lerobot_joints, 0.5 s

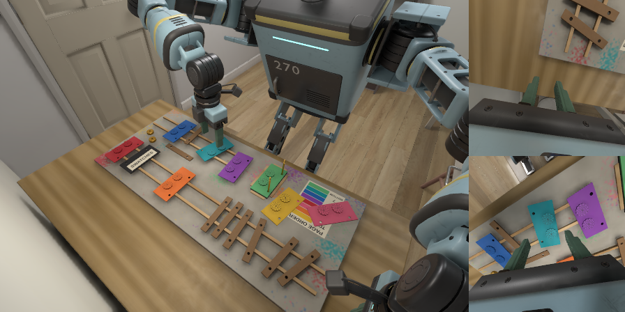R joints 139 30 -117 115 -80 68 96, 436 -117 80, 0 0 -100, 28 96 0, 69. L joints 119 37 -97 47 102 -84 -82, 661 385 78, 2 -11 -99, -100 2 -2, 31. Torso joints 392. Base. Camera 833 277 561, -55 -43 -72, -60 80 -2
{"right_j1.pos": 138.7, "right_j2.pos": 29.7, "right_j3.pos": -116.7, "right_j4.pos": 115.4, "right_j5.pos": -80.0, "right_j6.pos": 68.4, "right_j7.pos": 95.6, "right_grip.pos": 63, "left_j1.pos": 119.1, "left_j2.pos": 37.1, "left_j3.pos": -97.3, "left_j4.pos": 46.6, "left_j5.pos": 101.6, "left_j6.pos": -83.8, "left_j7.pos": -82.3, "left_grip.pos": 28, "t1.pos": 392.0, "forward.pos": 0.0, "left.pos": 0.0, "turn_left.pos": 0.0}

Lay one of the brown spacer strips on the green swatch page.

{"right_j1.pos": 138.8, "right_j2.pos": 29.7, "right_j3.pos": -116.6, "right_j4.pos": 115.4, "right_j5.pos": -79.9, "right_j6.pos": 68.5, "right_j7.pos": 95.5, "right_grip.pos": 63, "left_j1.pos": 123.7, "left_j2.pos": 39.4, "left_j3.pos": -100.8, "left_j4.pos": 68.6, "left_j5.pos": 99.3, "left_j6.pos": -82.3, "left_j7.pos": -21.4, "left_grip.pos": 28, "t1.pos": 391.0, "forward.pos": -0.1, "left.pos": -0.2, "turn_left.pos": 0.0}
